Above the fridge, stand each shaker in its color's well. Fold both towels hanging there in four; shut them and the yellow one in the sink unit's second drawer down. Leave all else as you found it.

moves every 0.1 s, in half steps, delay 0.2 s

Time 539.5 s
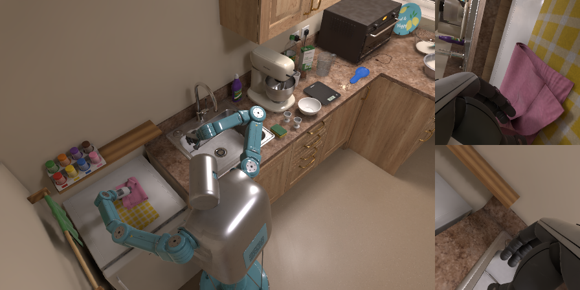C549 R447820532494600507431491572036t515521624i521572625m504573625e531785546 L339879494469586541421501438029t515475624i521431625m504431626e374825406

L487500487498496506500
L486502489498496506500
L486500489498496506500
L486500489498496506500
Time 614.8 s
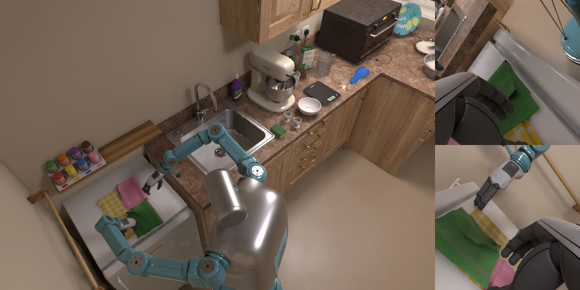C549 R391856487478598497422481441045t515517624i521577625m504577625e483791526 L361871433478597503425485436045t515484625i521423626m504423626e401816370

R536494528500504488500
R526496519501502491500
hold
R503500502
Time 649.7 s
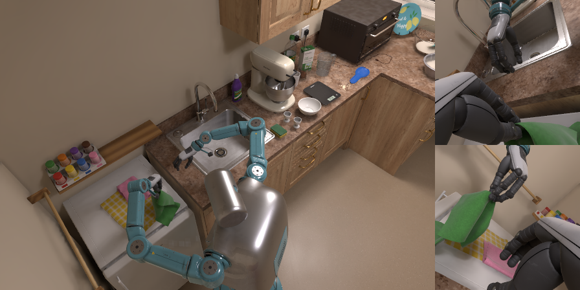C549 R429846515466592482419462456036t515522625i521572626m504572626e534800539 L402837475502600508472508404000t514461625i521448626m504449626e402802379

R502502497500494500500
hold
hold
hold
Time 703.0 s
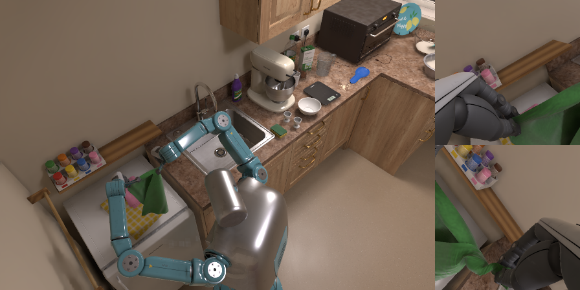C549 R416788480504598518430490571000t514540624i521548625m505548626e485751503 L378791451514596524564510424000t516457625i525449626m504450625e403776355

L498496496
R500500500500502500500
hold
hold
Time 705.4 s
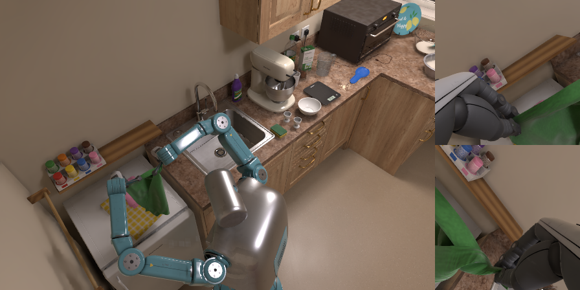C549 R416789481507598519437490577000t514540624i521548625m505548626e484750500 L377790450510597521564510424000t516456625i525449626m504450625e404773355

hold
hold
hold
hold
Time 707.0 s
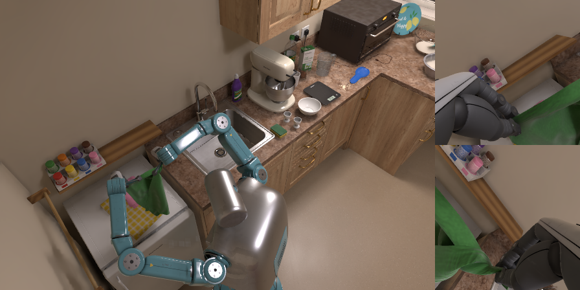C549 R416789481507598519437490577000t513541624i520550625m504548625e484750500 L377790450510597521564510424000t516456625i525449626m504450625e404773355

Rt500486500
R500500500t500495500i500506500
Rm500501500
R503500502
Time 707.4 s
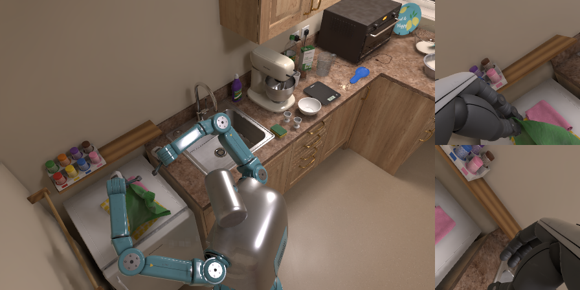C549 R416789481507598519437490577038t515520624i521573625m504573625e484750500 L377790450509597521564510424000t516456625i525449626m504450625e404773355

R511500509 L502498501499500502500
R518502516 L504494505
R527504525498500503500 L506490509496500502500
R530510531493500507500 L505488510495500504500
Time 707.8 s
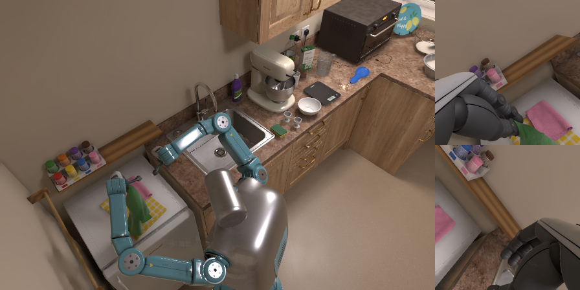C549 R417789482507598519437490577041t515519624i521574625m504575625e485750501 L377789450509597521564510424000t516456625i525449626m504450625e404773355

R524520532486500515500 L507488512495502504500
R515528531483500520500 L505488510495502504500
R510530528480500523500 L505486510495500504500
R510530528480500523500 L503486509495500504500
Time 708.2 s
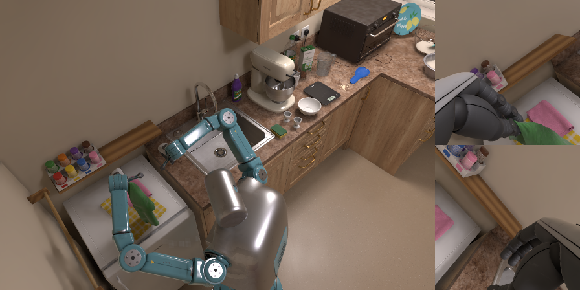C549 R423792487501599514437490577041t515519624i521574625m504575625e492752510 L378787452507598518564510423000t516456625i525449626m504450625e405771359

R510532528480500523500e550536551 L505488510495500504500
R510532528479500525500 L505488510495500504500
R510532528481500526500 L505488510497500505500
R510532528482500524500 L505486510497500505500
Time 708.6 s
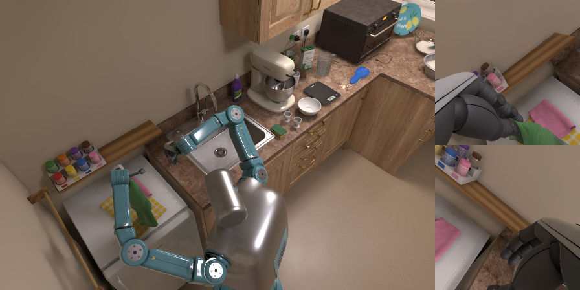C549 R424798493484599500439490578040t515519624i521574625m504575625e502760522 L379784454504599515563509423000t516456625i525449626m504450625e406769362

R510532528480500523500 L503488509
R509532527480502523500 L502488511497500501500
R507534526480502523500 L502488511497500501500
R502536518479500525500 L502488511
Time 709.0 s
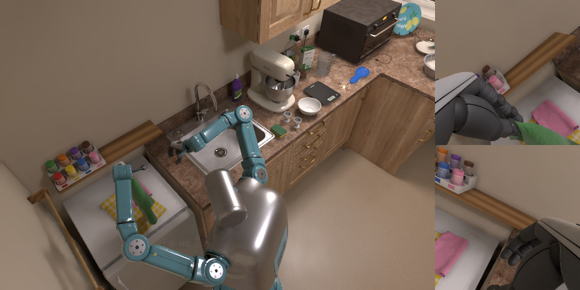C549 R426805498466593486441490580040t515519624i521574625m504575625e514771531 L380782456501599512563509423000t516456625i525449626m504450625e408766366

R496538509479500525500 L502488511498500503500
R490540501480502523500 L502488511
R488542497480504523500 L501488510497500501500
R486542496482504524500 L500488512497500501500
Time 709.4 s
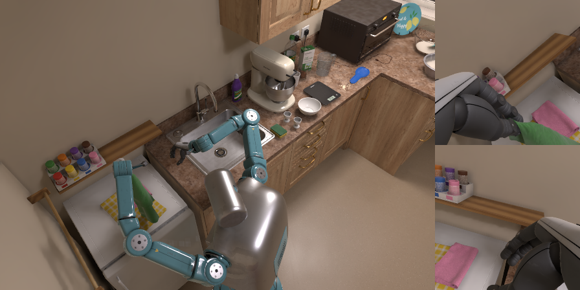C549 R425812502450582473443492582040t515519624i521574625m504575625e523783537 L381779458500599511563508422000t516456625i525449626m504450625e410765370

R488542497481502526500 L501488513
R489542495480502523500e511530505 L502488511499500502500
R489536495483502520500 L502490508499500502500
R489530495486502517500 L500492507499500502500
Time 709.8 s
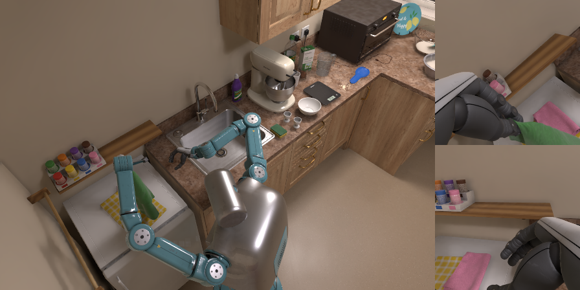C549 R422821501436568464446493584040t515519624i521574625m504575625e526792539 L381777460500600509562507422000t516456625i525449626m504450625e412763374

R494524498490500512500 L500494507497500501500
R497514498492500509500
R498506499 L501498503
hold
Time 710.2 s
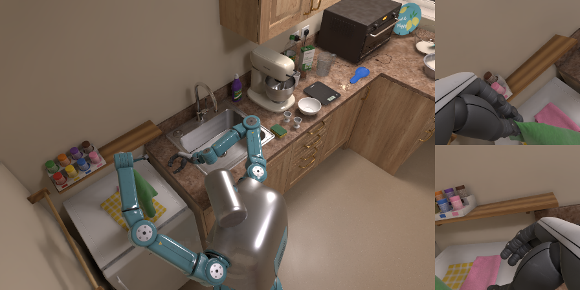C549 R420827500428555458447496585040t515519624i521574625m504575625e527796539 L381775462499600508562507422000t516456625i525449626m504450625e414762377

hold
hold
hold
hold
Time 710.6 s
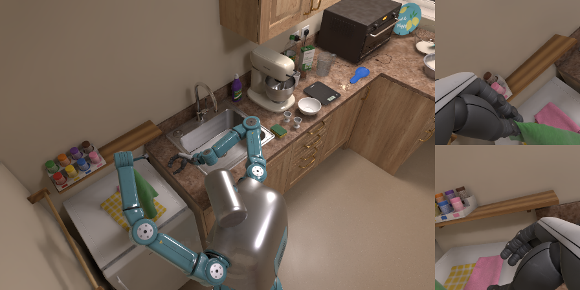C549 R419828499426553457448496585040t515519624i521574625m504575625e527797539 L381775462499600507562507422000t516456625i525449626m504450625e414762378

hold
hold
hold
hold
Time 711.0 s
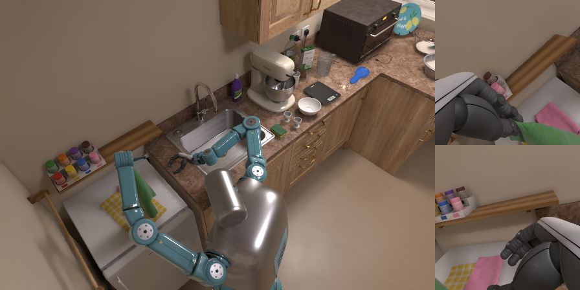C549 R419827499426553457448496585040t515519624i521574625m504575625e527797539 L381775462499600507562507422000t516456625i525449626m504450625e414762378

hold
hold
hold
hold
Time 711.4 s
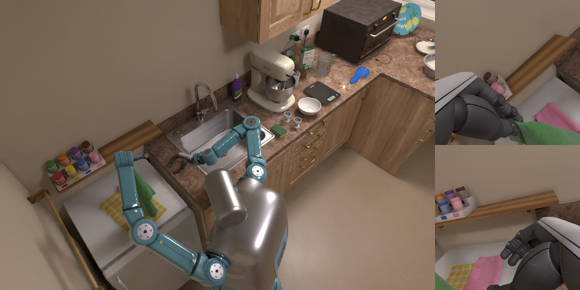C549 R419827499426553457448496585040t515519624i521574625m504575625e527797539 L381775462499600507562507422000t516456625i525449626m504450625e414762378

hold
hold
hold
hold
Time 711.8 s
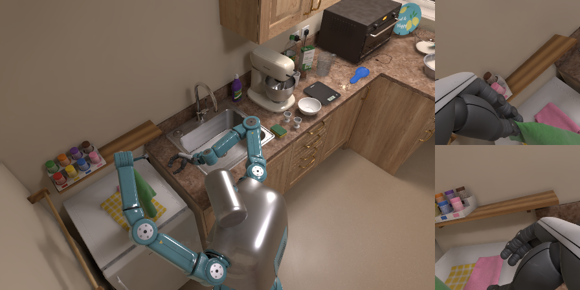C549 R419827499426553457448496585040t515519624i521574625m504575625e527797539 L381775462499600507562507422000t516456625i525449626m504450625e414762378

hold
hold
hold
hold
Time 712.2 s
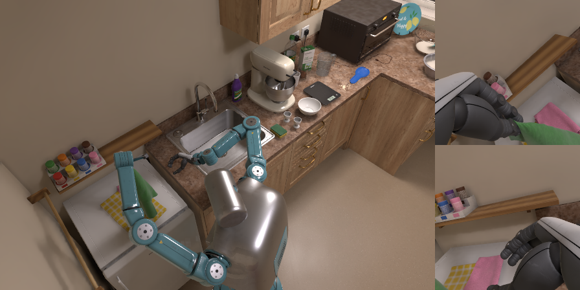C549 R419827499426553457448496585040t515519624i521574625m504575625e527797539 L381775462499600507562507422000t516456625i525449626m504450625e414762378

hold
hold
hold
hold
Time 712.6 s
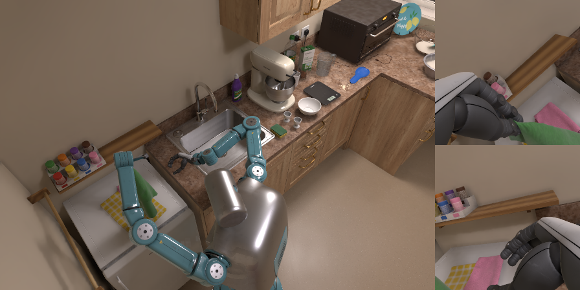C549 R419827499426553457448496585040t515519624i521574625m504575625e527797539 L381775462499600507562507422000t516456625i525449626m504450625e414762378

hold
hold
hold
hold
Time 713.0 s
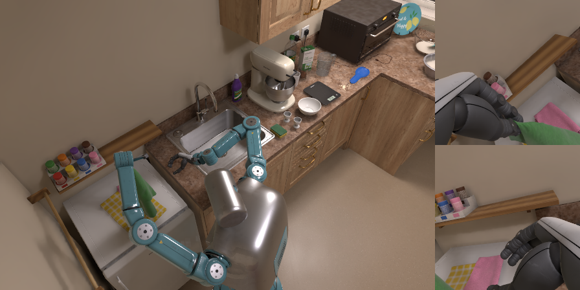C549 R419827499426553457448496585040t515519624i521574625m504575625e527797539 L381775462499600507562507422000t516456625i525449626m504450625e414762378

hold
hold
hold
hold
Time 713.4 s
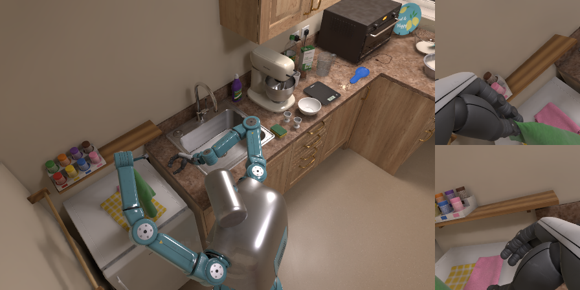C549 R419827499426553457448496585040t515519624i521574625m504575625e527797539 L381775462499600507562507422000t516456625i525449626m504450625e414762378

hold
hold
hold
hold
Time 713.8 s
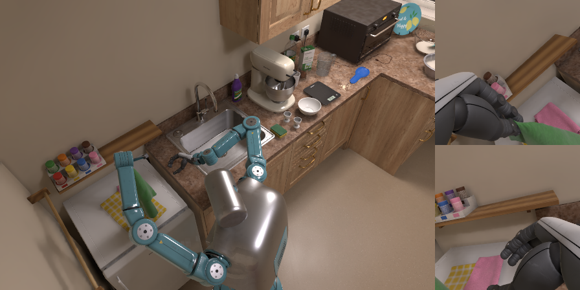C549 R419827499426553457448496585040t515519624i521574625m504575625e527797539 L381775462499600507562507422000t516456625i525449626m504450625e414762378

hold
hold
hold
hold
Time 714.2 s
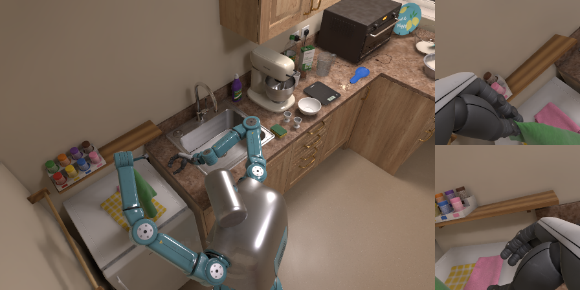C549 R419827499426553457448496585040t515519624i521574625m504575625e527797539 L381775462499600507562507422000t516456625i525449626m504450625e414762378

hold
hold
hold
hold
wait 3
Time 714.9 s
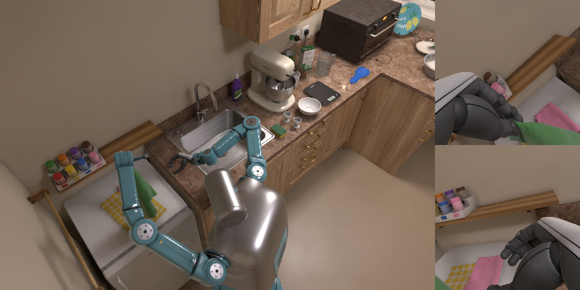C549 R419827499426553457448496585040t515519624i521574625m504575625e527797539 L381775462499600507562507422000t516456625i525449626m504450625e414762378

hold
hold
hold
hold
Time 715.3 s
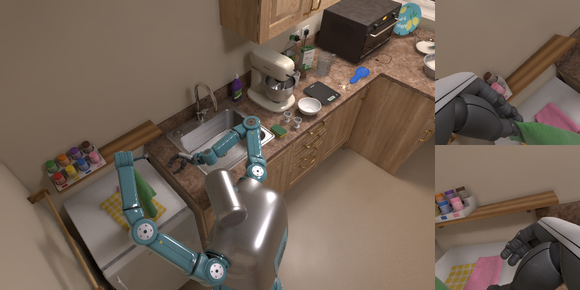C549 R419827499426553457448496585040t515519624i521574625m504575625e527797539 L381775462499600507562507422000t516456625i525449626m504450625e414762378

hold
R499502502i500501500 L502500501498506503500
L502500501498512506500
R498506503 L503500502496518509500
R498508503502498501500 L503498502495524511500
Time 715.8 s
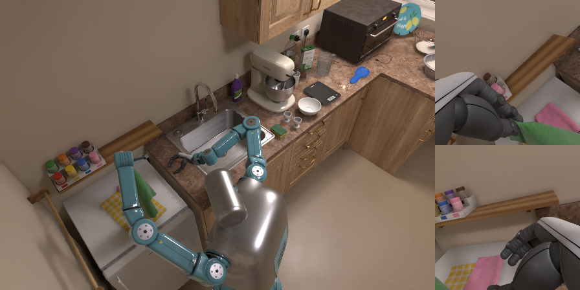C549 R419828500426553457448496585041t515519624i521575625m504575625e527797539 L381775462497600507560507420000t516456625i525449626m504450625e414762378

R497508505 L505498503492528512500
R497508505500498500500 L505500503492528512500
R495508504 L506500502494528513500
R497508505500498500500 L504500500494528513500
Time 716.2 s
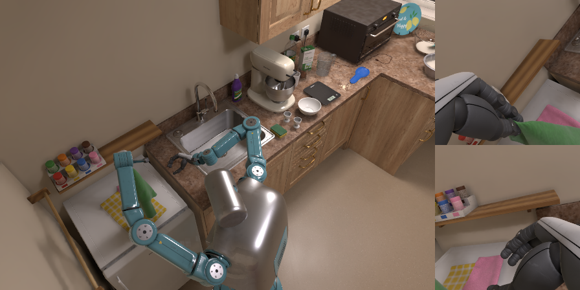C549 R419829500427553457447495585041t515519624i521575625m504575625e527798539 L381774463490599504544508411000t515456625i525449626m504450625e414763378

R498508503 L503500502494528513500e502498501
R498508503500498500500 L505500503494528513500
R496506502 L503500502494528513500
R495506504 L503500502494528513500
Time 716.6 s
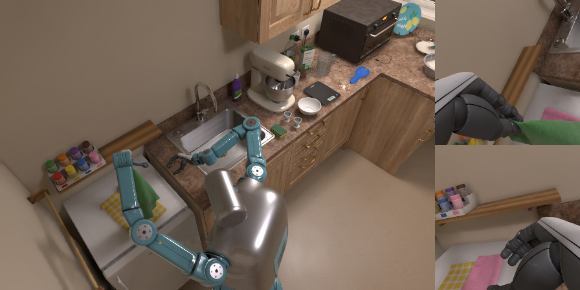C549 R418831501427553456446495584041t515519624i521575625m504575625e527799539 L382774463481598503524507403000t515456625i525449626m504450625e413763379

R497508505500498500500 L503502502492528512500
R498508503 L506500502491528513500
R498508503500498500500 L506500502493526515500
R497508505 L506500502496526514500
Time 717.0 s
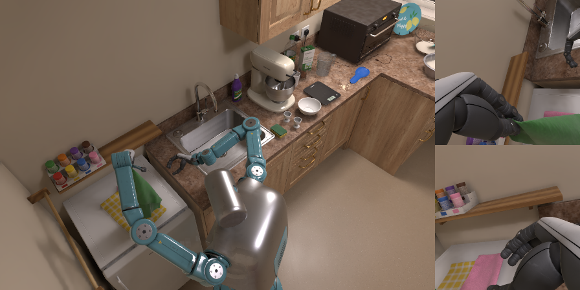C549 R417833502428553455445495583041t515519624i521575625m504575625e527799539 L383775464472596503502504400000t515455625i525449626m504449625e413764380

R497508505502498501500 L503498502501528513500
R497508505 L503498502504528512500
R496508502 L505498503506528513500
R496508502 L505498503506528513500
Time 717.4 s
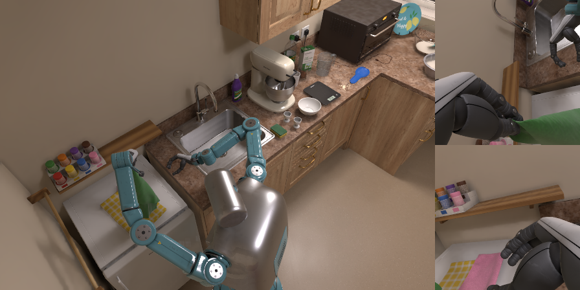C549 R417834503428553454444495582041t515519624i521575625m504575625e527800539 L383774464463593508482502402000t515455625i525449626m504449626e413765380

R498508503498498499500 L504498505507528512500
R497508505 L504498505507528512500
R497508505 L502498504509528513500e490508489
R496508502 L503498502507528514500
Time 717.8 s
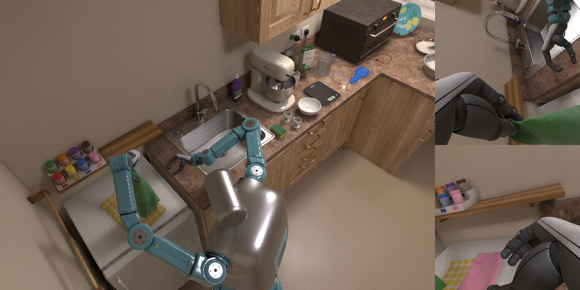C549 R416836503429553453443495582041t515519624i521575625m504575625e527801539 L384774466458588521462503408000t515455625i525449626m504449626e410768378

R496508502502498501500 L503498502506528513500
R498508503 L504498505507528512500
R498508506500498500500 L504498505507526512500
R497506505 L502498504506526513500
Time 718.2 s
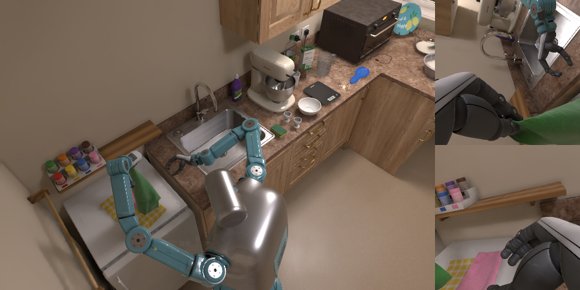C549 R415838504429553453442495581041t515519624i521575625m504575625e527801539 L385773467455582535443503418000t515455625i525449626m504449626e408770376

R498506503 L502498501506526513500
R498506503 L503500502505522510500
R498506503 L501500503503516507500
L501498503502510504500
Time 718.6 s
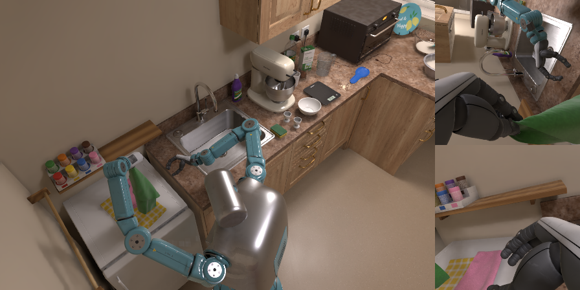C549 R415839505429553452441495581041t515519624i521575625m504575625e527802539 L385772468456576547428501430000t515455625i525450626m504449626e407773376

L502500501
hold
hold
hold
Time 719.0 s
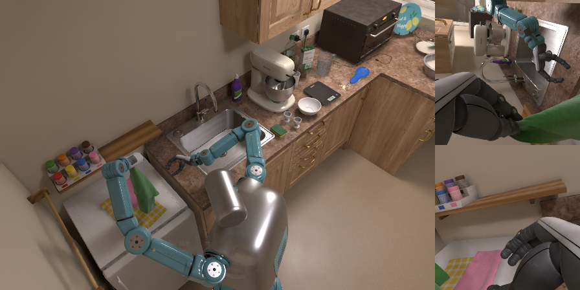C549 R415840505429553453442495581041t515519624i521575625m504575625e526802539 L386772469457574551424500435000t515455625i525450626m504449626e407774377

hold
hold
hold
hold
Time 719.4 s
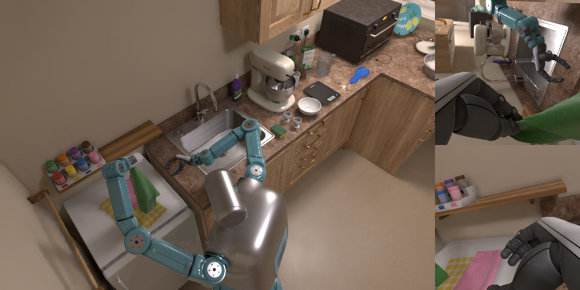C549 R415840505429553453442495581041t515519624i521575625m504575625e526802539 L386772469457575551424500435000t515455625i525450626m504449626e407774377

hold
hold
hold
hold
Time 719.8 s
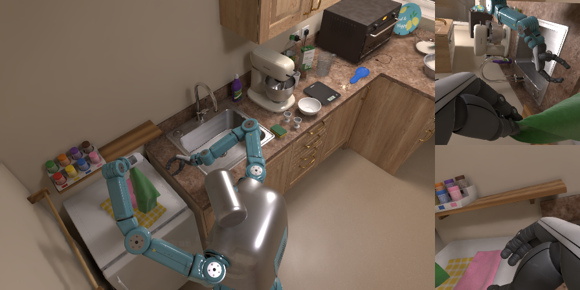C549 R415840505429553453442495581041t515519624i521575625m504575625e526802539 L386772469457575551424500435000t515455625i525450626m504449626e407774377

hold
hold
hold
hold
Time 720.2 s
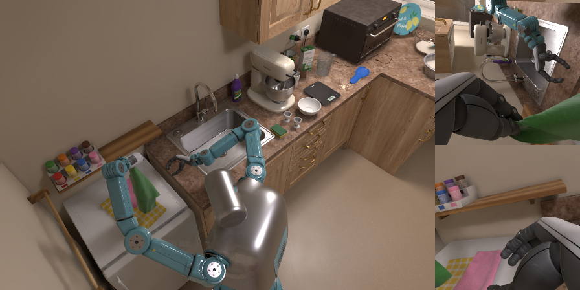C549 R415840505429553453442495581041t515519624i521575625m504575625e526802539 L386772469457575551424500435000t515455625i525450626m504449626e407774377

hold
hold
hold
hold
hold
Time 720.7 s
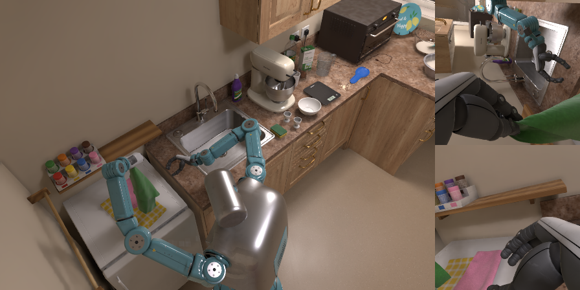C549 R415840505429553453442495581041t515519624i521575625m504575625e526802539 L386772469457575551424500435000t515455625i525450626m504449626e407774377

hold
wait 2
R487502499500492500500
R472504499498486499500
R456506498498478499500e467486500
